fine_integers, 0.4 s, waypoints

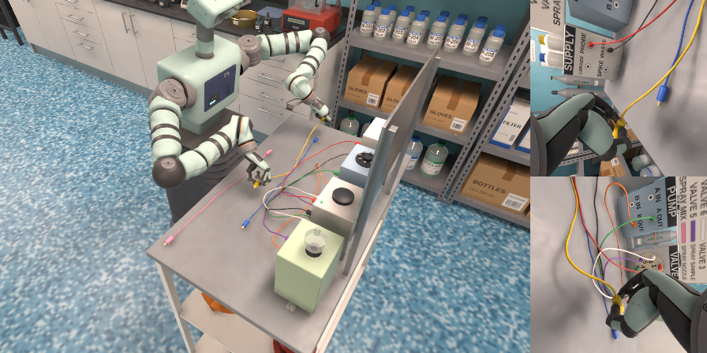R 427 -225 54, 8 -49 -87, 98 18 0, 3, tips 14 28 90, 15 50 91, 5 38 53. L 451 238 70, 6 50 -86, -99 13 1, 3, tips 15 -28 90, 15 -49 91, 6 -37 53. Base. Camera 888 -904 864, -39 62 -68, 84 55 1
42729,-22539,5403,17343,20738,-4699,319,1424,2788,8988,1548,4959,9109,542,3776,5282,45104,23800,7002,-17882,20329,4894,287,1476,-2759,9017,1526,-4881,9148,570,-3732,5260,0,0,0

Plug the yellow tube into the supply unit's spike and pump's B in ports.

42812,-15329,8403,14000,22860,-3874,0,1497,3203,8795,1616,4559,8907,544,3788,5261,49946,22774,11502,-14831,22407,4044,0,1573,-3609,8607,1735,-4016,8617,571,-3744,5235,12,5,0
